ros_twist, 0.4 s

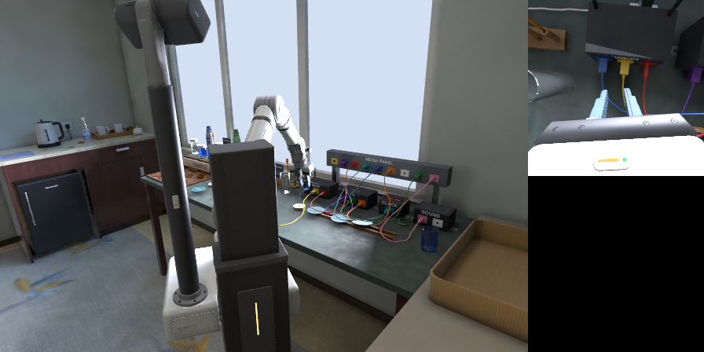R 623 -408 87, 22 -24 -94, -73 -68 0, 29. Base. Camera -815 88 615, 93 -19 -30, -22 -97 -6

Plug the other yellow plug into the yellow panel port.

twist: {linear: {x: -0.055, y: 0.190, z: 0.002}, angular: {x: 0.06, y: 0.06, z: 0.66}}
gripper: {position: 0.029}
cmd_vel: {linear: {x: 0.000, y: 0.000}, angular: {z: 0.000}}
